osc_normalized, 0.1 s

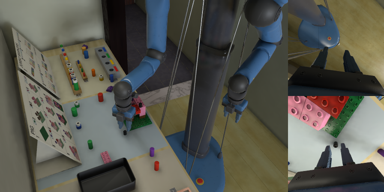R 375 -170 52, 0 1 -100, -23 97 1, 30. L 74 217 108, -19 1 -98, 9 100 -1, 46. Base. Camera 1059 440 1056, -60 -44 -67, -59 81 0

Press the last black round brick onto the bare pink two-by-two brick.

[-0.001, 0.001, -0.004, -0.005, -0.001, 0.004, 0.37, 0.000, 0.000, 0.000, 0.000, 0.000, 0.000, 0.02, 0.000, 0.000, 0.000]
